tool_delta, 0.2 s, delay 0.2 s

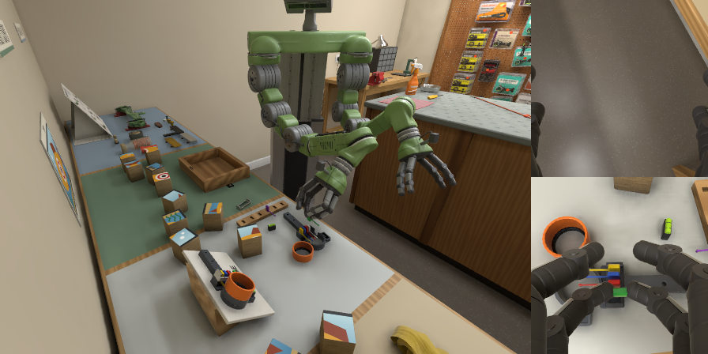R 121 467 608, -61 70 -37, -52 -1 85, 22, tips 18 -19 147, 18 19 147, -18 12 145, -18 -12 145. L 475 409 649, 19 70 -68, -96 0 -27, 126, tips 18 74 147, 18 -74 147, -18 -74 147, -18 74 147. Base. Camera 1430, 0 50 87, 100 0 0

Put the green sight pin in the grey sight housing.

R481493515500500501501t500500500i500500500m500481491r500519491 L500500500 B500500500
